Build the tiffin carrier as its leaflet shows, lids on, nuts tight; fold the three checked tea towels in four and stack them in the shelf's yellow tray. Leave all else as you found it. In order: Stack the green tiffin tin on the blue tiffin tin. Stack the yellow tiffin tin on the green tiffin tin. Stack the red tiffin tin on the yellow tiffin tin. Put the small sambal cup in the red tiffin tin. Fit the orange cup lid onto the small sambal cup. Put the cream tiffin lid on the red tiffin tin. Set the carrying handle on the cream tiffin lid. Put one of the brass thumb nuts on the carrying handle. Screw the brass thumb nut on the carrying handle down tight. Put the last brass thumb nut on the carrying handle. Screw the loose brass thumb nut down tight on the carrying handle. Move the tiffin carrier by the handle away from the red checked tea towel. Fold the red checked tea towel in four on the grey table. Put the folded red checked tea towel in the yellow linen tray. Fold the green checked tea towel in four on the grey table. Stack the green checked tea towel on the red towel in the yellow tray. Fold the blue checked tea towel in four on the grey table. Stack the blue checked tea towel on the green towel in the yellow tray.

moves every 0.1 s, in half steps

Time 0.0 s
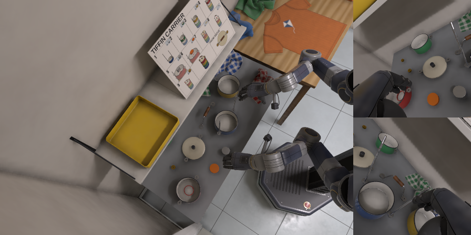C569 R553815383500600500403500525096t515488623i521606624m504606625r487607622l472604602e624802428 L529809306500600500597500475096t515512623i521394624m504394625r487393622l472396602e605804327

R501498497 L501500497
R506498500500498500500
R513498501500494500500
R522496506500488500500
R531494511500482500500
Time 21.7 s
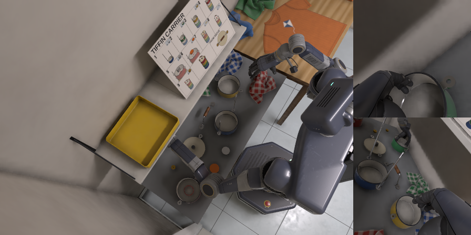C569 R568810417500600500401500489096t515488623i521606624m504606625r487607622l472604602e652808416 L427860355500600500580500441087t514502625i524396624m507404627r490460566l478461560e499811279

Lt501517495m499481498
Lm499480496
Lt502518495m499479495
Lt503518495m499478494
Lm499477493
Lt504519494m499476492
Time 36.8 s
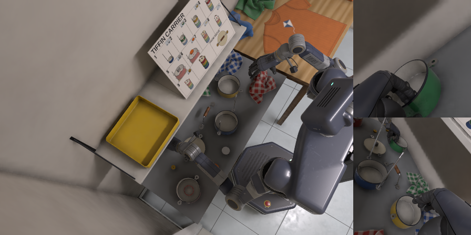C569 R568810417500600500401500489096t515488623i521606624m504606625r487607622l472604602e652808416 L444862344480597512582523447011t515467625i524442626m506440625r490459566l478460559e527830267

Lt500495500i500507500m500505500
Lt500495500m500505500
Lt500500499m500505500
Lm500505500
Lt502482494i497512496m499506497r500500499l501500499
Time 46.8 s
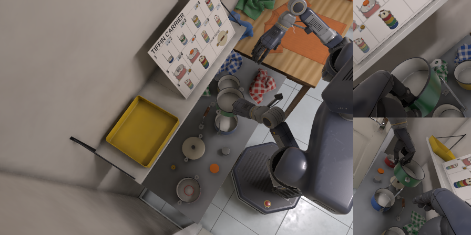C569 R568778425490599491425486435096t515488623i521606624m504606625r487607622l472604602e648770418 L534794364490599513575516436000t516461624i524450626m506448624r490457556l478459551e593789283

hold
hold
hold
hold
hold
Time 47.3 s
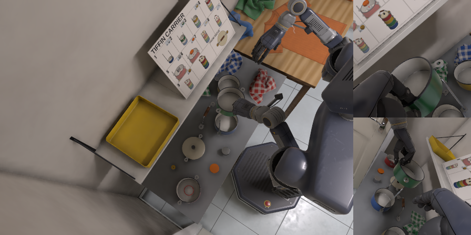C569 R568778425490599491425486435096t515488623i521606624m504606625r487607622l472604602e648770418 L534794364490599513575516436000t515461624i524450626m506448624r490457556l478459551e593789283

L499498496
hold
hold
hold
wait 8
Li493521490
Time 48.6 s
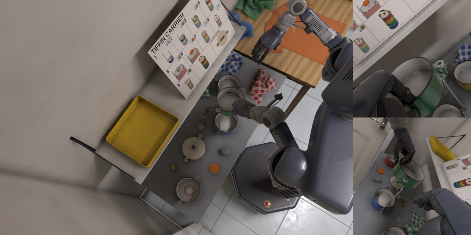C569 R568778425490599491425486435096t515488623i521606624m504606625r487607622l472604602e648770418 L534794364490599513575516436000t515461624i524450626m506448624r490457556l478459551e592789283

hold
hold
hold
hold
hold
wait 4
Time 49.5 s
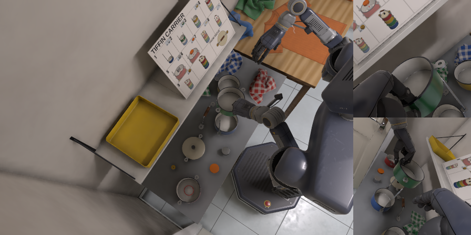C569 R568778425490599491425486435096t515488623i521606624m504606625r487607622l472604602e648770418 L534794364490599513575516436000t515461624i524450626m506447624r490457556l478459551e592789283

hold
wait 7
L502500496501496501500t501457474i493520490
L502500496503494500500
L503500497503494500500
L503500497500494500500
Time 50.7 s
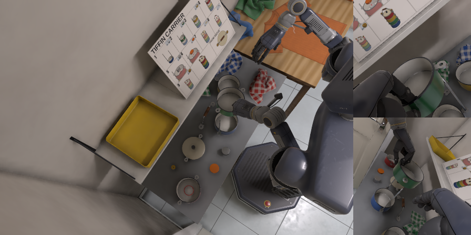C569 R568778425490599491425486435096t515488623i521606624m504606625r487607622l472604602e648770418 L534794364489599513578517439000t515461624i524450626m506447625r490457556l478459551e593789282

L501500499500494500500
L500500497503494500500e497502500
L502500496503494500500e489506497
L502498496503494500500t506459475m498520487e492502497
L502500496501494501500t510461477i494516492m498522486e500498500
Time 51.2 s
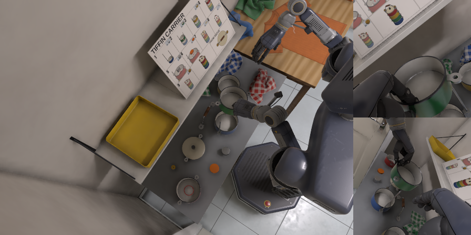C569 R568778425490599491425486435096t515488623i521606624m504606625r487607622l472604602e648770418 L534795364489598514581517444000t505458622i523454624m507445625r490457556l478459551e593789282

L502502496500494500500t513462477i495514493m497523485e503498503
L504500499501494499500e504498504
L503500500501494499500t515462478i495512494m498524485e497500503
L501500499501494501500e492504500
L499500496501494501500t517462478m497525484e494502500
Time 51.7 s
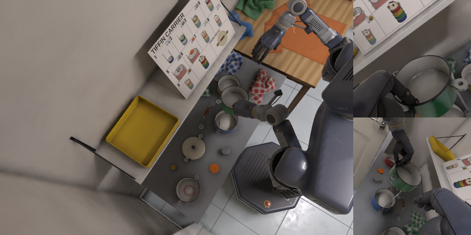C569 R568778425490599491425486435096t515488623i521606624m504606625r487607622l472604602e648770418 L534795364488598513585517449000t504457622i524455624m507445625r490457556l478459551e593789283

L502500496501494499500e501500501
L502500496501494499500t518462477i495511495m498525483
L501502499500494500500
L501502499501494501500t519461477i495512494
L500500497501494501500t520461476i496514492
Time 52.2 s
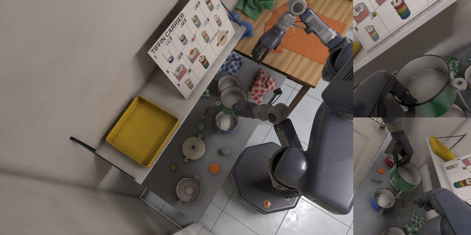C569 R568778425490599491425486435096t515488623i521606624m504606625r487607622l472604602e648770418 L535796364488598513587517455000t504458622i522455624m506445625r490457556l478459551e593789283

L502500496501494499500e497500503
L502500496501494499500t522461476i496514493m498526482e491504502
L500504497500494500500e493504501
L500508497500494500500
L501512499t523460475m498526481
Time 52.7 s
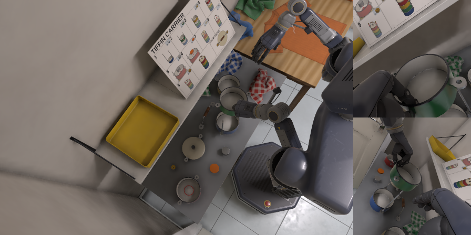C569 R568778425490599491425486435096t515488623i521606624m504606625r487607622l472604602e648770418 L535797364488598513590517459000t505458622i522455624m506445625r490457556l478459551e592789283

L501514499
L502516496
L502518496t524460474m498527481
L500518497
L500518497
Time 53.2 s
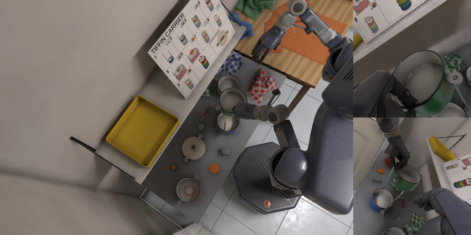C569 R568778425490599491425486435096t515488623i521606624m504606625r487607622l472604602e648770418 L535802364488598514590517460000t506459622i522455624m506446625r490457556l478459551e590790280

L500518497
L500518497t524458473m498527480
L500518497
L500516494
L500510494
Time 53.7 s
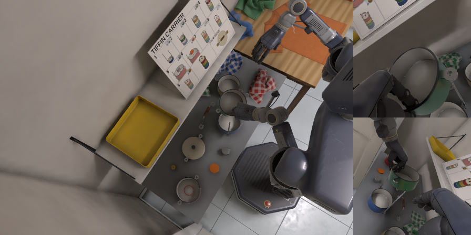C569 R568778425490599491425486435096t515488623i521606624m504606625r487607622l472604602e648770418 L535806364488598515590517460000t506460623i522455624m507446625r490457556l478459551e589791277

L499506496497498500500
hold
hold
hold
hold
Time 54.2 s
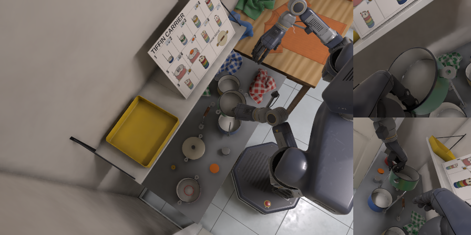C569 R568778425490599491425486435096t515488623i521606624m504606625r487607622l472604602e648770418 L535806364488598515590517461000t506460623i522454624m507446625r490457556l478459551e589791277

hold
hold
hold
hold
hold
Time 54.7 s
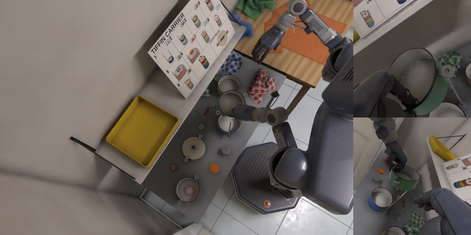C569 R568778425490599491425486435096t515488623i521606624m504606625r487607622l472604602e647770418 L535806364488598515590517461000t506460623i523454624m507446625r490457556l478459551e589791277

hold
hold
hold
hold
hold
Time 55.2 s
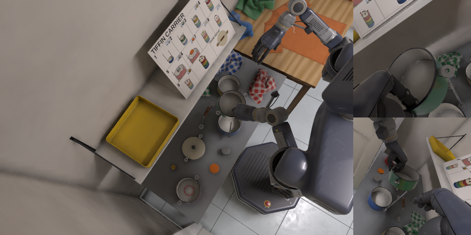C569 R568778425490599491425486435096t515488623i521606624m504606625r487607622l472604602e647770418 L535806364488598514590517461000t507460623i523454624m506446625r490457556l478459551e589791277

hold
hold
hold
hold
Li495516492m498525482
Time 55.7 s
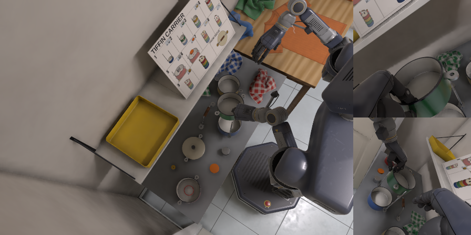C569 R568778425490599491425486435096t515488623i521606624m504606625r487607622l472604602e647770418 L535807364488598513590516461000t507459623i523453625m506446625r490457556l478459551e589791277

Li494518491
hold
L502496496
L500494494
L499494490
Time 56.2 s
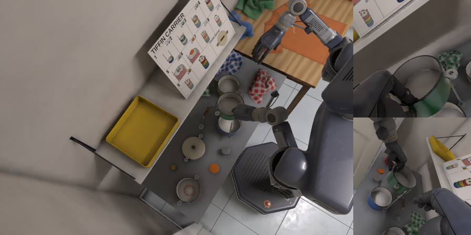C569 R568778425490599491425486435096t515488623i521606624m504606625r487607622l472604602e648770418 L535807363488598513591516461000t508459623i524453625m506446625r490457556l478459551e589791277

L499494490
L500490492
L500486492
L500482494
L500476497i493519490
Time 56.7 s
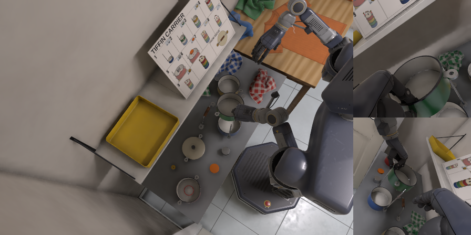C569 R568778425490599491425486435096t515488623i521606624m504606625r487607622l472604602e648770418 L534804362488598513590516461000t508459623i524453625m506446625r490457556l478459551e589791277

L501472499
L501472499
L500472497
L500472497
L501474499
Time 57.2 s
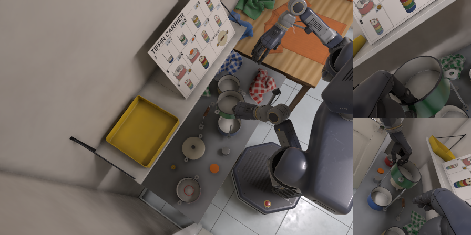C569 R568778425490599491425486435096t515488623i521606624m504606625r487607622l472604602e648770418 L534797362488598513590516461000t508459623i523453625m506446625r490457556l478459551e592790282

L501474499
L500476497e501498513
L500480497e492504510
L499484496e491504508
Le497502505
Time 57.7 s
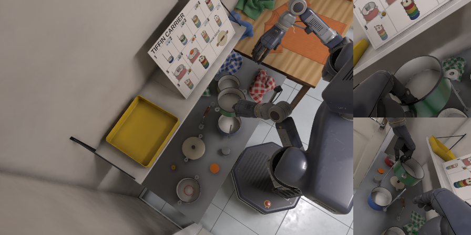C569 R568778425490599491425486435096t515488623i521606624m504606625r487607622l472604602e648770418 L534791362488598513590516461000t508459623i523453625m506446625r490457556l478459551e592789286

hold
hold
L503498497501500501500
Lt522463478i495516492m498521486
L500498497t522467482i495514493m498519487
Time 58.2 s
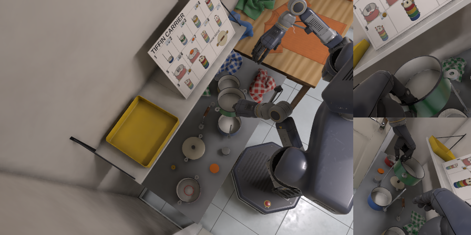C569 R568778425490599491425486435096t515488623i521606624m504606625r487607622l472604602e648770418 L535791362488598513590517461000t508459623i523453625m506446625r490457556l478459551e592789286

Lt521470485i496512494m498518489
Lt520473487i497511495m498516490
Lt518475489
Lt517477490m497516491
Lt517478490i493513494m497515491
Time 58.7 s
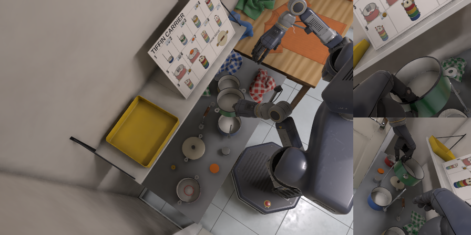C569 R568778425490599491425486435096t515488623i521606624m504606625r487607622l472604602e648770418 L534791362488598513590517461000t510460623i527452625m508446625r490457556l478459551e592789286

Lt516478491i493512495
Lt515479491i496511495m495517489
Lt514479491i501510496m495516490
Li496512495m496515491
Lt512478491i494513495m497514492
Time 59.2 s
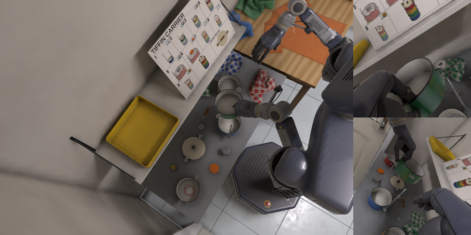C569 R568778425490599491425486435096t515488623i521606624m504606625r487607622l472604602e648770418 L534791362488598513590517461000t515461624i526449626m507447625r490457556l478459551e592789286

Lm498512492
Lt509477491i493515494m501508495
Lt505477491i495514494m502503498
Lt501477491m500503499
Lt499477491i498512495m500503499
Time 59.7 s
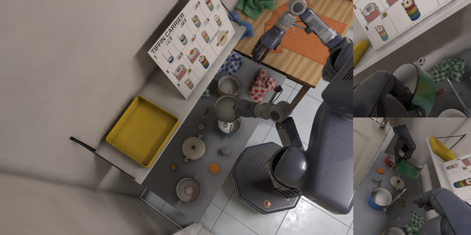C569 R568778425490599491425486435096t515488623i521606624m504606625r487607622l472604602e648770418 L534791362488598513590517461000t524463625i523449626m506452622r490457556l478459551e592789286

hold
Lt498478491
L500498494
L492498485t496477491
L483498475500502503500
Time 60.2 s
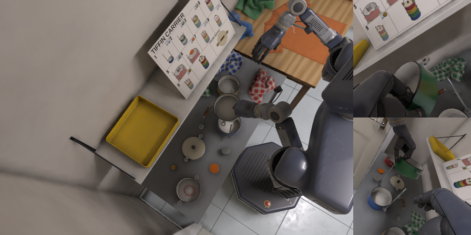C569 R568778425490599491425486435096t515488623i521606624m504606625r487607622l472604602e648770418 L534791361488598513590517461000t523463625i525449626m506451623r490457556l478459551e591790285

L471498462500504503500t495477491
L462498451499506501500
L456496442497506503500t494477491m499504498
L454496439498506504500
L454496439500506506500
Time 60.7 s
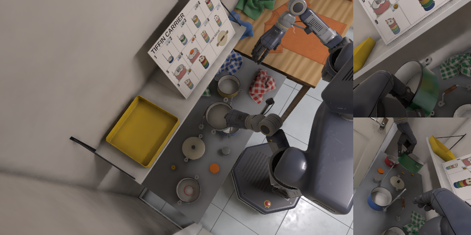C569 R568778425490599491425486435096t515488623i521606624m504606625r487607622l472604602e648770418 L523791349486598513588518456000t522463625i525449626m505450623r490457556l478459551e584793276

L452496438498506504500t493477491i496511496
L451496436498506504500
L450496438498506504500
L450498438498506504500
L450498438498506504500t496477490
